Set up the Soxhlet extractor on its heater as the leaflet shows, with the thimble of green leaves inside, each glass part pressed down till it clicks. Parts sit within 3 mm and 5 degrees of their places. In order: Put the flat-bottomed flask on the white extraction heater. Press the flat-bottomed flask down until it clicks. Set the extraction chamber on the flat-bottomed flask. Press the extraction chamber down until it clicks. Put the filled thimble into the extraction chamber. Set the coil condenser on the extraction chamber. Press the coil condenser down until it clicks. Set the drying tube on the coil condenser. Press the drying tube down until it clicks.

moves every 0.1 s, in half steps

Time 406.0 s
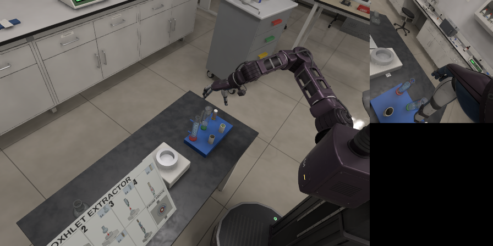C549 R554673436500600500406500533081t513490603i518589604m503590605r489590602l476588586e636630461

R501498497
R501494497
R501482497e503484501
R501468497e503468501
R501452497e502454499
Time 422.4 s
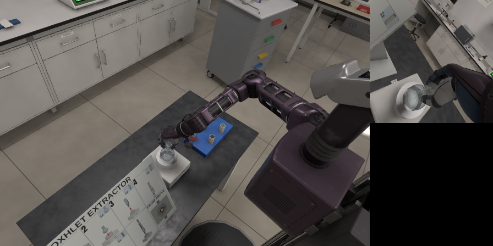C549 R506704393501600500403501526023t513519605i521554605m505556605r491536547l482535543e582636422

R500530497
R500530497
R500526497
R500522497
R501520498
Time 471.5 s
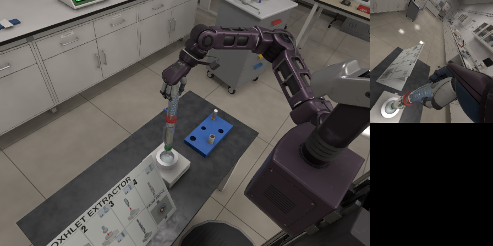C549 R507632393500600500419500441027t512516604i520555605m505556606r492535547l482535543e588596423

R500514497
R500510497
hold
hold
hold
R500508497
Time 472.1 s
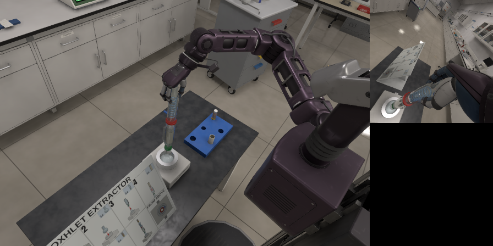C549 R507635393500600500419500441027t512516605i520555605m505556606r492535547l482535543e588597423

R500516497
R501522496
R501522496e502504501
hold
R500504497
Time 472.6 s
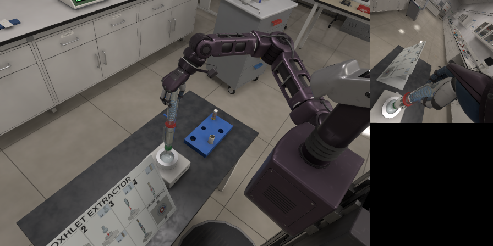C549 R507639393500600500419500441027t512516604i520555605m505556606r492535547l482535543e588599423

Rt500513498m500491497r499501499
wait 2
Rt500507499i499497499m500496498
Rt500501500i500501500m500501500r501500500
Rt500498500i500503500m500503500
R500496497t500496500i500504500m500504500
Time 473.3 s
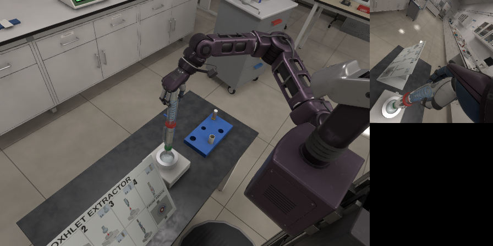C549 R507639393500600500419500441031t512514605i520557605m505559606r492536547l482535543e588599423

R501480496t500493500i500510500m500509500r500499502l500500501
R501460496t500497500i500508500r499499503l501498502
R502448497t500501500m500505500r500497504l500498504
R501446496r500499505l500499503
R501448496
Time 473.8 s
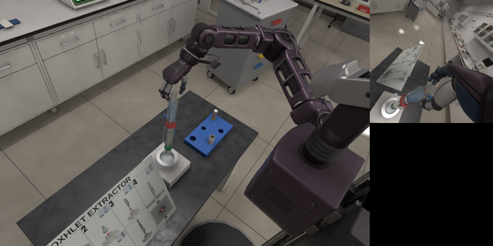C549 R507630393500600500419500441042t512512605i520566605m505567606r492533552l482533547e588595422

R501450496r500500502l500500501
R500466497m500499500r500500502l500500501
Rl500500501
Rr500500502l501500503
hold
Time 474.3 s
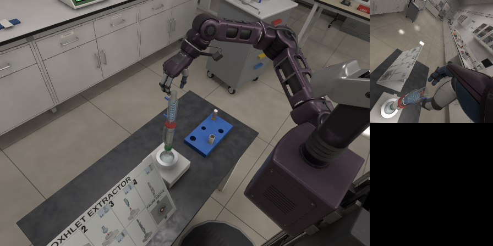C549 R507624393500600500419500441041t512512605i520566605m505566606r492533555l482533549e588593421

hold
R502500497t500512500i500488500m500488500
R502502497
Rt500513500i500488500m500487500
Rt500508500i500495500
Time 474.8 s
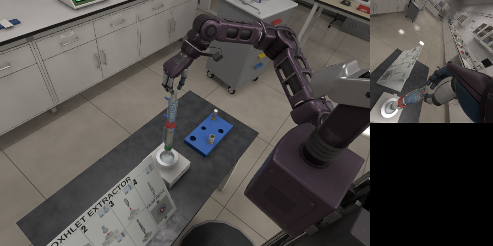C549 R507625393500600500419500441015t512525605i520553605m505552606r492533556l482533550e588593422

R500500497i500495500m500494500
Rt500502499i500498500m500498499
Rt501510496i499494498m500494497r500501499l500500499
R500500497t500505499i499498500m500497499r500501500l500499500
Rt501511497i499495499m500495498r500500498l500500499
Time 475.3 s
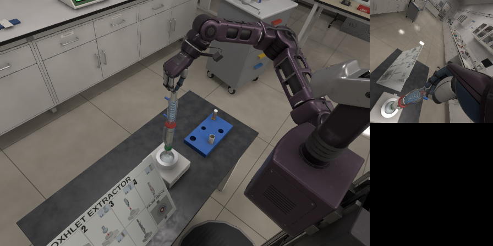C549 R507625393500600500419500441000t513534603i519548605m505546604r492534555l482533550e588593422

Rt502515494i499493497m500493497r500500497l500500498
R501500496t500495501i501501500m500503501r500500501l500500501
Rt499492503l500500501
Ri500502501m500504502r500500502
R500500497
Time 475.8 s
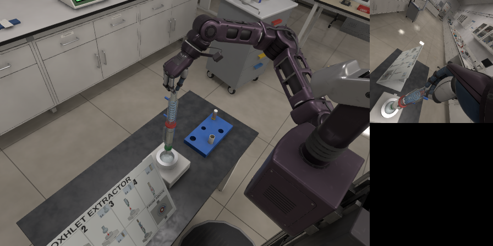C549 R507625393500600500419500441004t512531604i520548605m505548605r492534555l482533550e588593422

R500504497
R500508497e504498501
R500512497
R501516496
R500520497
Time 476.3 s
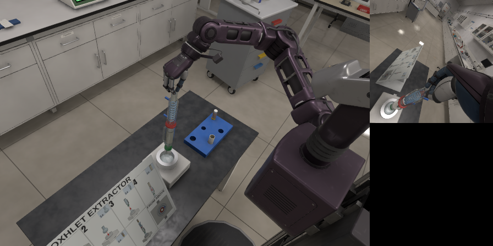C549 R507626393499600500419499441004t512530605i519546604m505546604r492534555l482533550e589593422

R500524500i501502501m501502501
R499526502m501503501
Ri501503502
R500516500i501504502m500504502
R500506500m500504502
R499498502i501505502
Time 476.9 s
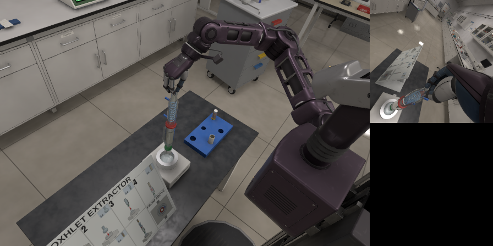C549 R507626393499600500419499441004t512531605i520546605m505548605r492534555l482533550e589593422

R500490500
R500488497i501504501
Ri500500499m500499500
Ri500498499m500498499
hold
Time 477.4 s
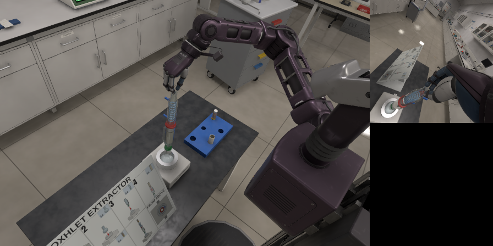C549 R507624393500600500419500441006t512530605i520549606m506549606r492534555l482533550e588593421

hold
R501480498500502500500t500488500i499511500m500511500
R505460503500504500500t500478500i500519500m500521500
R523452526500508500500i500519500m500519500e527480499
R544466553500512500500e553488508
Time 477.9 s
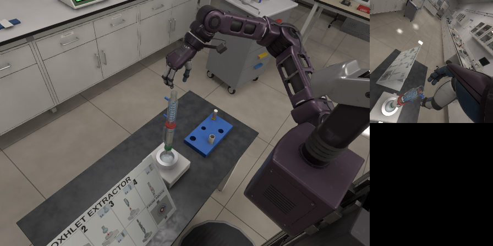C549 R510618397500600500417500444044t512511605i520568606m506568605r492534555l482533550e590590421

R560504571500516500500
R565542577500518500500
R562570575500520500500
R557580572501522498500
R555582568501522498500e574542510
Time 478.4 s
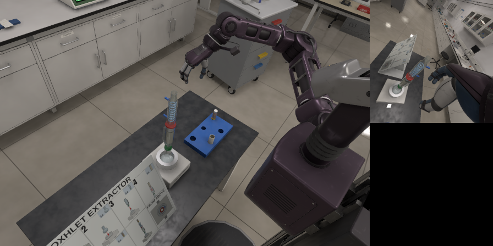C549 R525630415500600500409500458049t512508605i520570606m506570605r492534555l482533550e608597426

R556582566501524498500e573540504
R558584567500524500500e568538501
R557586569500524500500e564542499
R557586569500524500500
R557586569501526498500
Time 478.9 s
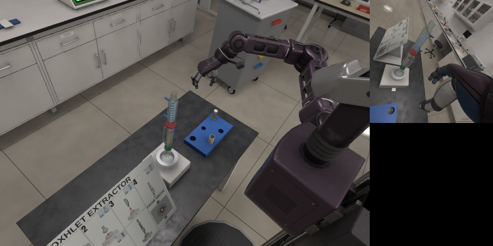C549 R538651432500600499403499477049t512508605i520570606m506570605r492534555l482533550e624607426

R557584569501526498500
R555584568503526500500
R555584568502526501500
R556586566500526500500
R556584566500524500500
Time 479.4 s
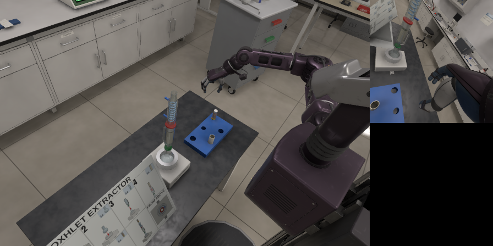C549 R552671449500600499400500499049t512508605i520570606m506570605r492534555l482533550e633616424

R553586567501524498500
R551590563503522500500e507524497
R548594560503522500500
R544598555501520498500
R541604550500520500500
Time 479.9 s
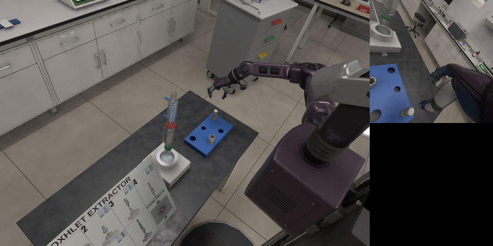C549 R564694464500600499401500516049t512508605i520570606m506570605r492534555l482533550e634623423

R533608540500518500500
R525606530503516500500
R516590516503512500500
R507566505502508501500
R500538500
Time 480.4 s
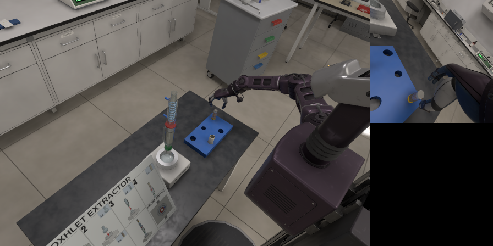C549 R569715470500600499404500526049t512508605i520570606m506570605r492534555l482533550e629636423

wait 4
R500498497
hold
hold
R500512497501500498500t500505500i500495500m500495500
R502526497
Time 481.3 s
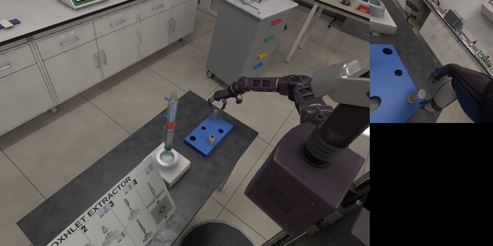C549 R568717470500600500404500527047t512509605i520569606m506569605r492534555l482533550e628638423

R502538497t500505500i500495500m500495500
R501540498t500505500i500495500m500495500
R500536497i500494500m500495500e480524498
R500526497t500504500i500494500m500495500
Rt500505500i500494500m500495500
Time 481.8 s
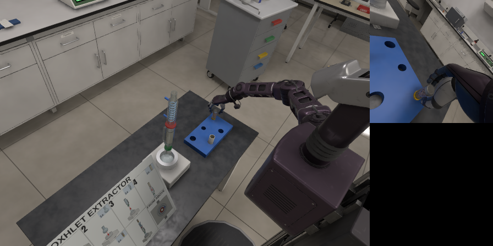C549 R569726470500600500404500527031t512516605i520560606m506560605r492534555l482533550e624643422

Rt500505500i500494500m500495500
Rt500505500i499494500m500495500
Rt500506500i499494500m500495500
Rt500505500i500494500m500495500
Rt500501500i500498500m500494500
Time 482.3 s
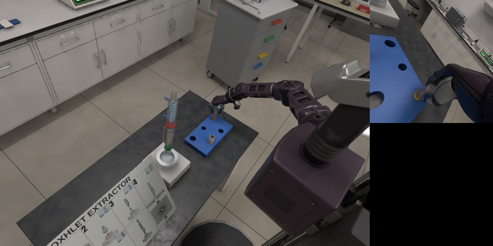C549 R569726470500600500404500527018t512522605i520552606m506554606r492534555l482533550e623644422

Rt501506499i500497499m500498499
Rt501512497i499495498m499497498r500500498l500500498
Rt501510497i499497498m499499498
R500496497t501508498r500500497l501500498
R500482497i499496499m500497499l501500498
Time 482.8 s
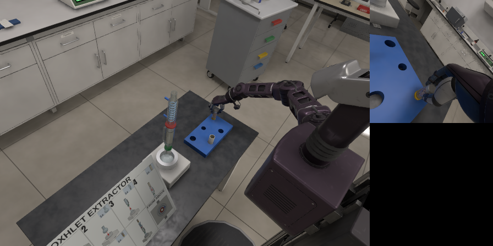C549 R569726470500600500404500527017t512523605i520552605m505554605r492534553l482533548e624644422

R498462496t501506499i499495499r500500498
R491436489
R482420477r499500498l500501499
R470406462t501508498
R462400449t501509498r500501498l500501499
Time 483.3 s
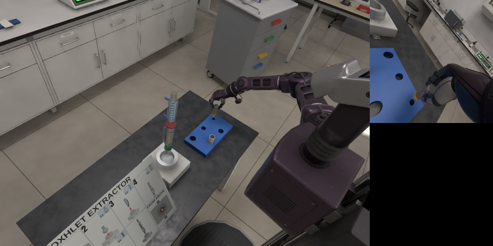C549 R566711467500600501404500527017t512523605i520552606m505553605r492534551l482534546e630632424

R457398443t501510497i499495498m500497498l500501498e518426505
R454398441r500501498
R452400440
R451402437t501509498m500496499
R451400437
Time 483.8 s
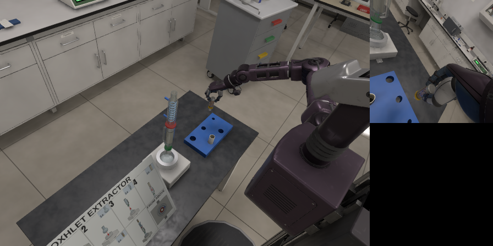C549 R555688453500600501404500527017t512524604i520552605m505553605r492535548l482535544e634617424

R450400438
R450402438e490458500
R450402438
R452400440
R450400438
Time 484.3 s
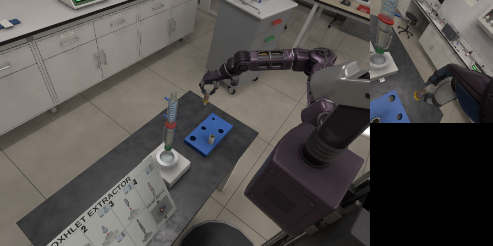C549 R544664439500600501404500527017t512523604i520552605m505553605r492535548l482535544e631607424

R452404440
R450404438
R451402437e458444497
R451402437e453438494
R451400437
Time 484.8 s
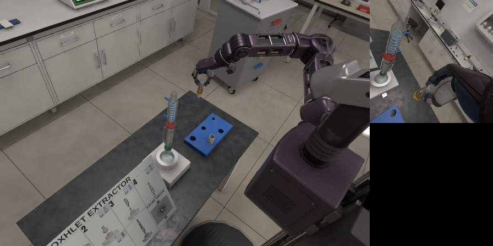C549 R532641425500600500404500527017t512523604i520552605m505553605r492535548l482535544e622595424

R452402440
R452402440
R450400438
R450402438e446436469
R450404436
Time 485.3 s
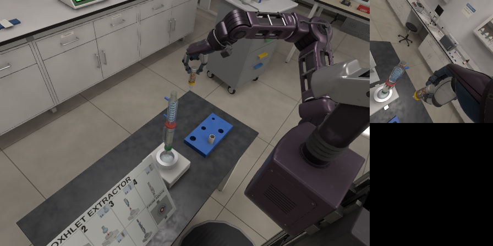C549 R521617411500600500404500527017t512523604i520552605m505553605r492535548l482535544e608581419

R448406432
R446418431
R447452433
R450490438500502500500
R468522458e469490485
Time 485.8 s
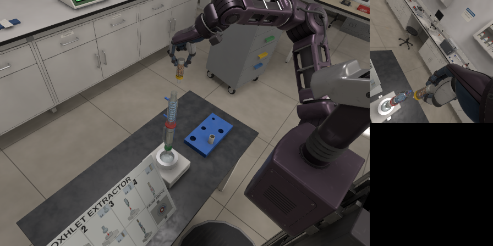C549 R508602395501600500404501527017t512523604i520552605m505553605r492535548l482535544e594570411

R485534480e488500496
R499526494
hold
hold
hold
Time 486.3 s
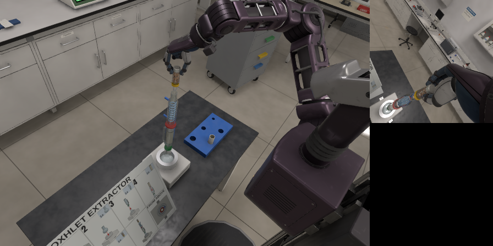C549 R507607393500600500404500527017t512523604i520552605m505553605r492535548l482535544e592570410

hold
hold
hold
R501504496
R499508494
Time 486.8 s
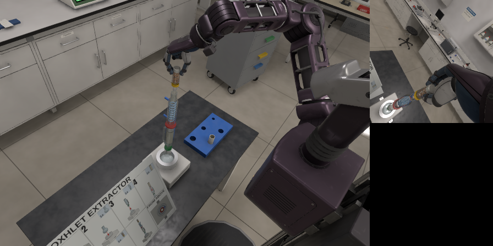C549 R507608393500600500404500527017t512523604i520552605m505553605r492535548l482535544e592570410

R499512494
R498514496
R500516497
R500516497
hold
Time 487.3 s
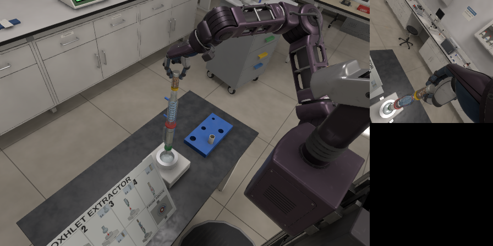C549 R507611393500600500404500527017t512523604i520552605m505553605r492535548l482535544e592572411

R500504497
hold
hold
R501512496
R501522496
R500520497
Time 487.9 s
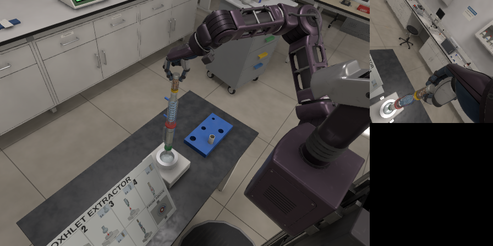C549 R507614393500600500404500527017t512523604i520552605m505553605r492535548l482535544e592573412

hold
hold
hold
Rt501505499i500497499m500498499
R500498497t500501500i500499500m500499500
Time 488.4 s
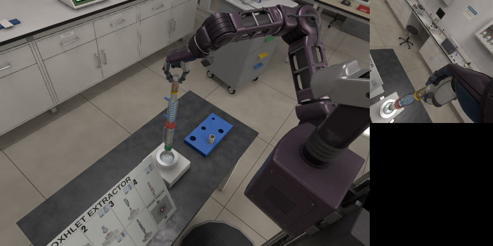C549 R507615393500600500404500527018t512523605i520552605m505553605r492535548l482535544e592573412

Rt500498500i500502500m500502500
R500494497t500496500i500504500m500505500
R500484497t500494500i500509500m500508500r500500502l500500501
R501474498t500496500i500507500m500506500r500498503l500500502
R502466497t501499500r500499505l500499503
R502466497l500500503
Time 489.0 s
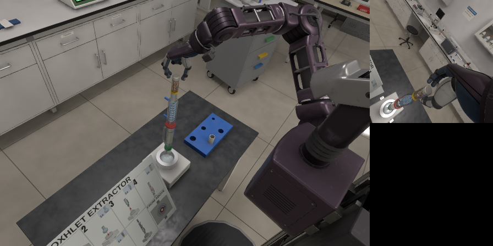C549 R507611393500600500404500527031t512517605i520561605m505561605r492533552l482534546e592572411

R502476497r500501503l500500501
Rr500500502l500500501
Rl500500501
Rr500500501
Rl501499502
Rt500513500i500488500m500488500
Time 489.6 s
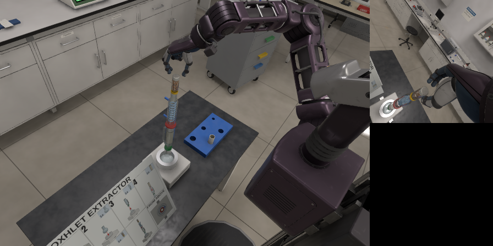C549 R507608393500600500404500527031t513518605i520561605m505561605r492534555l482534549e593571411

R500502497
Rt500505500i500495500m500496500
R501502496t501509497i499496498m500496498r500500499
Rt500501500i500499500m500499500r500499500
R500500497t501509497i499495498m500495498r500500499l500500499
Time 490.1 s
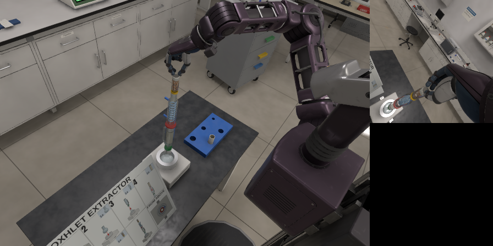C549 R507608393500600500404500527006t513532604i520550605m505550605r492534555l482533550e593571411

R500500497t501515494i499492497m500492497r500500498l500500498
Rt502520491i498489496m499490495
R500502497i499492498m499493497r500500498l500500498
Rt501504498i499496499m500499500r500500498l501500498
R500502497t499490504i501504501m501506503r500500503l500500502
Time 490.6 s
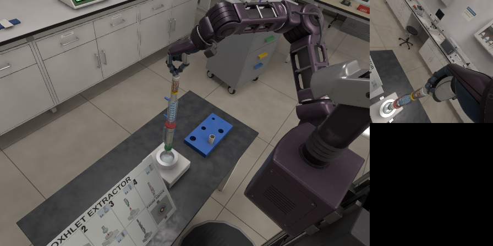C549 R507608393500600500404500527000t513540601i519546604m505544602r492534552l482533547e593571411

R500504497i501503501m501504503r500500502l500500501
R500510497l500500501e503498500
R500514497r500500501l500500502
R501518496
R500524497500500500500
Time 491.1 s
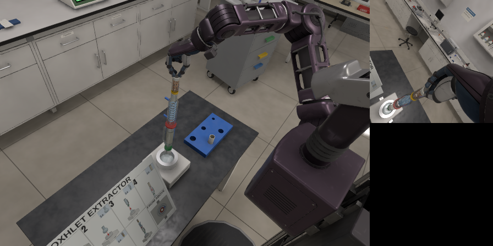C549 R507609393499600500404499527004t512530605i520547605m505547605r492533555l482533550e593571411

R498526499i500501501m500502501
R498524499t501500500
R498520499i500502502
R498512499m500503502
R498502499
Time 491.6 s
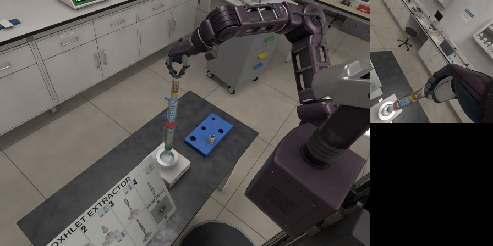C549 R507609393498600500404498528004t512530605i519546605m505547605r492533555l482533550e593571411

R500492500i500503501m500503501
R500488497
Ri500501500m500501500
Ri500499499m500499499
Rm500498499
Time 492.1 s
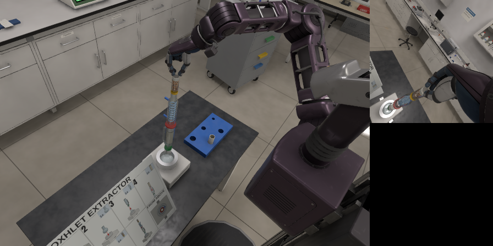C549 R507608393500600500404500527006t513530605i520549606m505550606r492533555l482533550e593571411

hold
R500498500t500494500i500506500m500505500
R506488502t500482500i500518500m500517500
R515476506t500481500i500519500m500519500
R538472519
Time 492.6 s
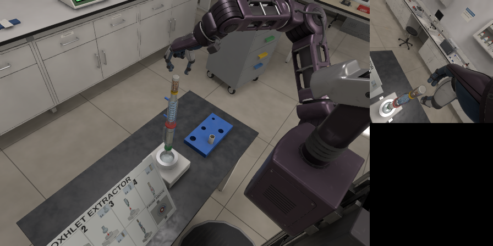C549 R509605394500600500404500527039t513514605i520565605m505565605r492533555l482533550e594571411

R560474532e563504515
R578482545e581514520
R588490549e587522519
R586496548e585530518
R578498545e582524508
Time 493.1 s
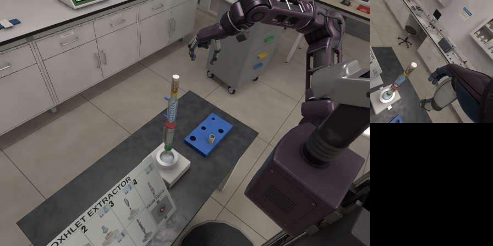C549 R528602406499600500404499527045t513510605i520568605m505569605r492533555l482533550e612575415

R559500534e566512500
R543500523e548508497
R522498510
R508500503
hold
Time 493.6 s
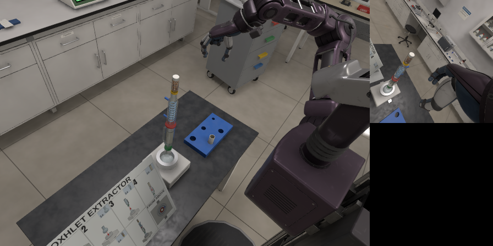C549 R536602410500600500404500527045t513510605i520568605m505569605r492533555l482533550e622577415

hold
hold
hold
hold
hold
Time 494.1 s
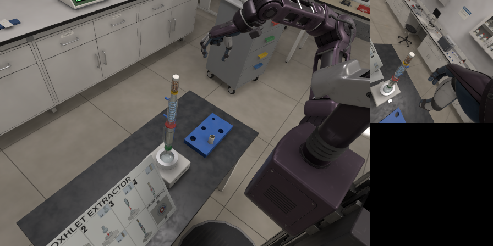C549 R536602410500600500404500527045t513510605i520568605m505569605r492533555l482533550e622577415

hold
hold
